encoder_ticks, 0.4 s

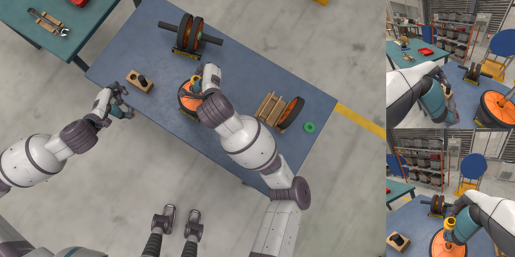R joints 69 24 -45 115 27 -90 79, 735 27 342, 16 44 -89, 96 -26 4, 36, tips 22 28 153, 30 85 155, 6 84 155. L joints 40 70 -27 136 34 -65 104, 614 265 300, 33 -51 -80, -84 -54 0, 29, tips 24 -24 133, 24 -92 135, 8 -54 93. Torso joints 504. Camera 408 -39 1154, 18 5 -98, 21 -98 -1
2829,2325,1541,3352,2352,1021,2944,36,22,28,153,30,85,155,6,84,155,2498,2842,1737,3592,2436,1310,3228,29,24,-24,133,24,-92,135,8,-54,93,504

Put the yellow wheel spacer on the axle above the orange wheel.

2820,2327,1539,3351,2345,1030,2944,21,23,40,151,29,78,154,6,78,153,2497,2842,1737,3592,2436,1311,3228,30,24,-23,134,24,-92,135,8,-54,93,504
